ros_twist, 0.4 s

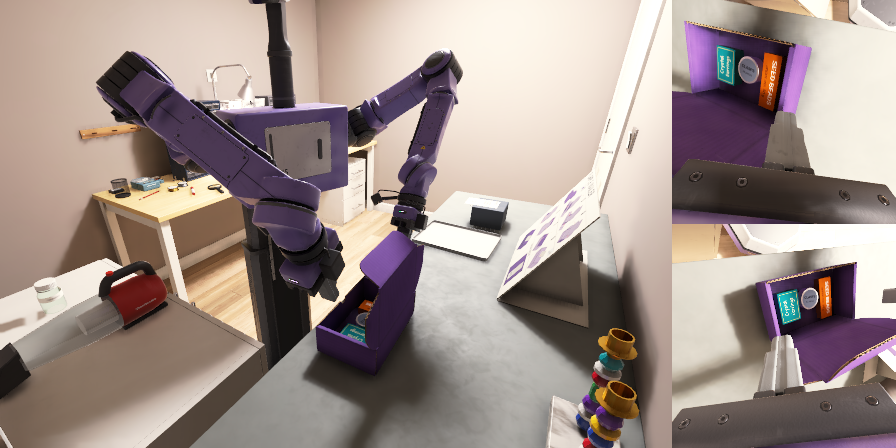R 541 -187 195, -18 40 -90, -37 82 44, 0. L 439 83 123, 20 -43 -88, -36 80 -47, 0. Base. Camera 945 -444 535, -76 51 -41, 57 82 -2

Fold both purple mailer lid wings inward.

right_twist: {linear: {x: 0.154, y: 0.038, z: -0.052}, angular: {x: 0.03, y: 0.01, z: 0.00}}
right_gripper: {position: 0.000}
left_twist: {linear: {x: 0.094, y: 0.089, z: 0.077}, angular: {x: 0.01, y: 0.00, z: 0.01}}
left_gripper: {position: 0.000}
cmd_vel: {linear: {x: 0.000, y: 0.000}, angular: {z: 0.000}}
